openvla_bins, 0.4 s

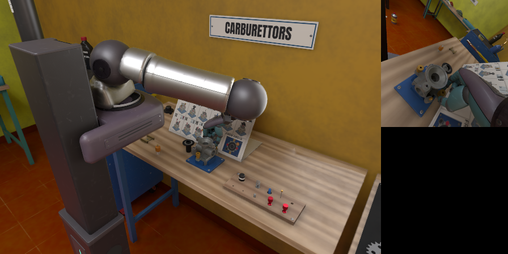R 91 68 1092, 2 87 48, -90 -19 39, 7, tips 14 31 124, 16 62 125, 7 44 73, -10 40 66, -21 40 59. Base. Camera 657, -2 -87 -48

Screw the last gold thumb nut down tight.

128 128 128 128 128 128 14 117 132 128 138 124 128 128 128 128 128 128 128 128 128 128 128 128 128
